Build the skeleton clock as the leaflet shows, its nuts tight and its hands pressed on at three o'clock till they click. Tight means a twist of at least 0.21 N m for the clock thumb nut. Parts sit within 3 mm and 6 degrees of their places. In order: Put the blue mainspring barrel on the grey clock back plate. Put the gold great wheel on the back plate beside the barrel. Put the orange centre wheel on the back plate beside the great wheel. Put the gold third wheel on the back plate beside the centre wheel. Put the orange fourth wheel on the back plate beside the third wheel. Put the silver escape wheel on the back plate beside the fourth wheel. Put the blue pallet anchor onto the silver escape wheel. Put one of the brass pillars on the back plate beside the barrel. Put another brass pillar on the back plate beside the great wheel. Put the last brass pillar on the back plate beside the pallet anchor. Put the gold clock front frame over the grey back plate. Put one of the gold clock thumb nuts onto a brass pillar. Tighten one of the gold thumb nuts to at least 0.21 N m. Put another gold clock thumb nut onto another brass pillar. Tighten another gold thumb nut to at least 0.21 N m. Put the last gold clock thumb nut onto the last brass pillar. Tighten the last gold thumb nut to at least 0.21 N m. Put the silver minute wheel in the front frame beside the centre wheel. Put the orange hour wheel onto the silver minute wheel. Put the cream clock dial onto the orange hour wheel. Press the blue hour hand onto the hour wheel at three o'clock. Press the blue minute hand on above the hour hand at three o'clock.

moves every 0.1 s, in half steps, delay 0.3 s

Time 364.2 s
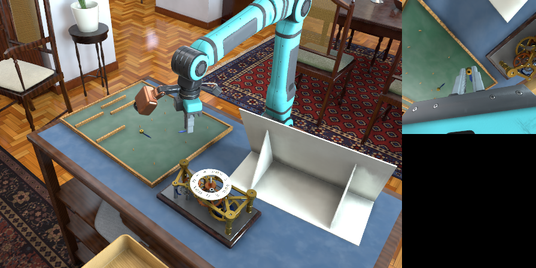C538 R499677476500600500526500404014

R521488431500552500500
R521488429500552500500
R525486426498552499500
R527486420498552499500
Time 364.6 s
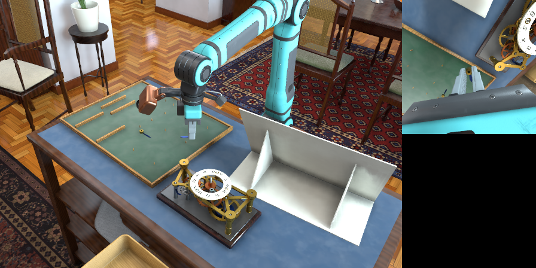C538 R501675467500600500502500400014

R530482411498552499500
R535482398500550500500
R542482383500550500500
R547486375500548500500
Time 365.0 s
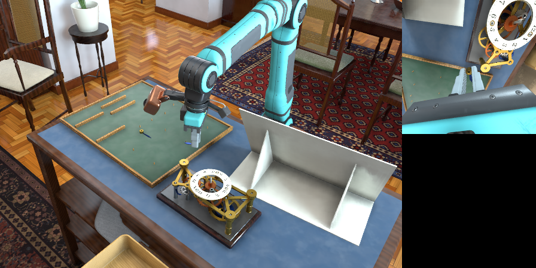C538 R505673454499600500471500404014

R547494375498546499500
R540508395499536497500
R530520424499526497500
R517518457499516497500
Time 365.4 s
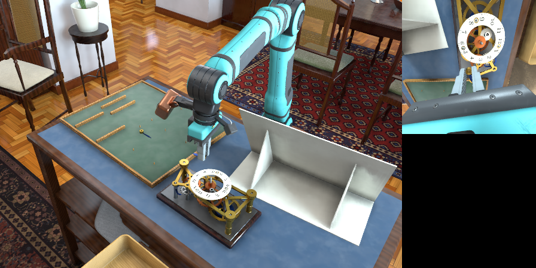C538 R511671437499600500449500414014

hold
hold
hold
hold
